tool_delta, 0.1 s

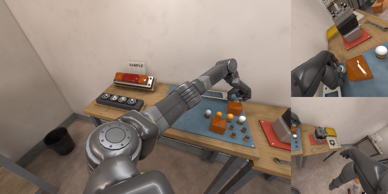R 393 148 2, 0 100 0, 93 0 36, 96, tips 15 -12 123, 21 106 124, 4 106 125, -13 107 122, -28 104 102. L 470 457 509, 0 100 0, -98 0 21, 11, tips 18 -28 107, 18 -63 109, 6 -43 71, -10 -41 63, -21 -40 57. Base. Head 69 36. Camera 484, -5 61 79, 100 8 0

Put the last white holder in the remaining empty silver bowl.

R499500500500500500500 L503518463500500498489t500497499i500505498m500500498r500500498l500499498 B500500500
